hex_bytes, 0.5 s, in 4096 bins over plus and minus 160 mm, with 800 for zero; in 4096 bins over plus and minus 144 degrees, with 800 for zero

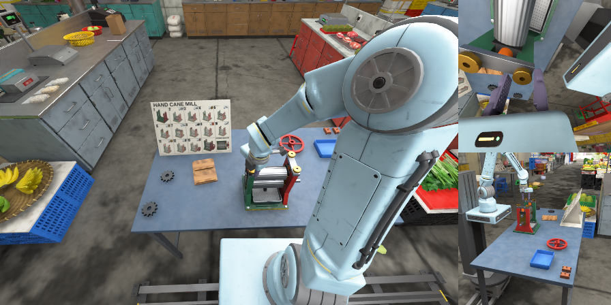R 97 528 356, 0 100 0, 55 0 -84, 40. Base. Head 0 49. Camera 779, 0 76 65, 100 0 0

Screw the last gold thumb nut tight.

8C07A88077FF804520712800800800800800
